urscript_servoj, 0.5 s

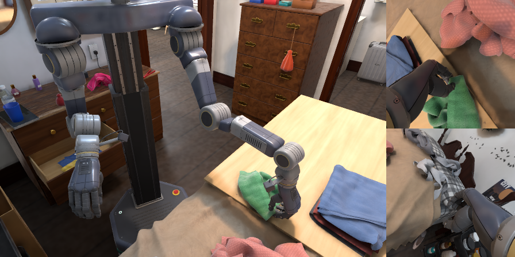R joints -26 -10 19 126 -16 -68 23, 434 -224 651, 24 -7 -97, 93 -26 25, 39, tips 15 20 124, 22 74 126, 4 74 125, -13 75 122, -28 77 109. L joints 7 47 13 42 -10 -78 2, 583 306 515, -44 -15 -89, -84 -28 47, 0, tips 16 -43 122, 21 -58 125, 4 -58 124, -12 -55 122, -27 -57 109. Torso joints 644. Base. Camera 944 -159 1231, -74 34 -58, 42 91 0
servoj([-0.4472, -0.1746, 0.3350, 2.1921, -0.2837, -1.1862, 0.3986]) # right
rq_move(151) # right
set_thumb([0.015, 0.020, 0.124]) # right
set_index([0.022, 0.074, 0.126]) # right
set_middle([0.004, 0.074, 0.125]) # right
set_ring([-0.013, 0.075, 0.122]) # right
set_little([-0.028, 0.077, 0.109]) # right
servoj([0.1279, 0.8143, 0.2300, 0.7285, -0.1744, -1.3658, 0.0426]) # left
rq_move(255) # left
set_thumb([0.016, -0.043, 0.122]) # left
set_index([0.021, -0.058, 0.125]) # left
set_middle([0.004, -0.058, 0.124]) # left
set_ring([-0.012, -0.055, 0.122]) # left
set_little([-0.027, -0.057, 0.109]) # left
set_torso([0.644])
set_base([0.000, 0.000, 0.0000])

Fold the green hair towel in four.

servoj([0.0919, 0.6723, 0.2323, 1.1523, -0.1502, -1.5340, 0.0038]) # left
set_thumb([0.016, -0.051, 0.119]) # left
set_index([0.021, -0.049, 0.122]) # left
set_middle([0.004, -0.056, 0.124]) # left
set_ring([-0.012, -0.053, 0.122]) # left
set_little([-0.027, -0.056, 0.109]) # left
set_base([0.000, 0.000, -0.0002])
